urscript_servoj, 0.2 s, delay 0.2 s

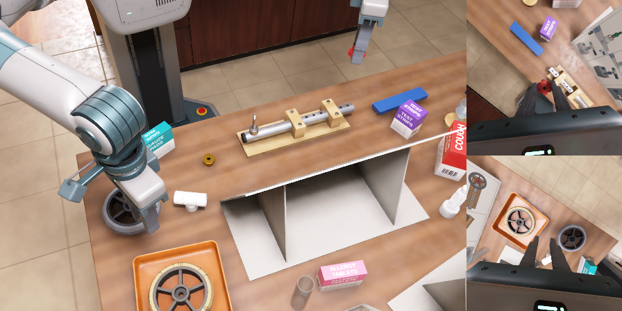R joints 114 24 -116 60 -64 87 105, 759 -245 155, 1 0 -100, -97 -26 -1, 30. L joints 131 48 -123 97 -64 87 89, 594 340 183, 0 0 -100, 75 -67 0, 35. Torso joints 605. Camera 1137 -265 806, -53 27 -80, 46 89 0
servoj([1.9941, 0.4210, -2.0331, 1.0388, -1.1099, 1.5250, 1.8293]) # right
rq_move(196) # right
servoj([2.2854, 0.8297, -2.1440, 1.6955, -1.1196, 1.5131, 1.5564]) # left
rq_move(185) # left
set_torso([0.605])

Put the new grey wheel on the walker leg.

servoj([2.0667, 0.5346, -2.0631, 1.3524, -1.1108, 1.4519, 1.9957]) # right
servoj([2.2845, 0.8281, -2.1442, 1.6928, -1.1200, 1.5133, 1.5553]) # left
rq_move(205) # left
